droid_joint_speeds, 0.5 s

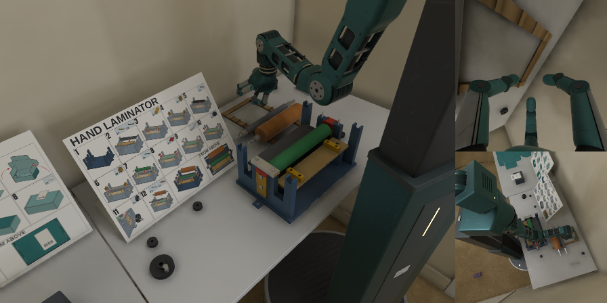R joints -7 12 93 0 -104 -8, 535 68 75, 63 17 -76, 74 19 65, 49, tips 0 -33 152, 28 16 152, -28 16 153. Torso joints 739. Base. Camera -383 528 695, 70 -27 -66, -41 -91 -7

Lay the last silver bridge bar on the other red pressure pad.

[0.41, 0.34, -0.47, -0.68, 0.11, -1.86, 0.67, 0.000, 0.000, 0.000, 0.000, 0.000, 0.000, 0.000, 0.000, 0.000, 0.000, 0.000, 0.000, 0.000]
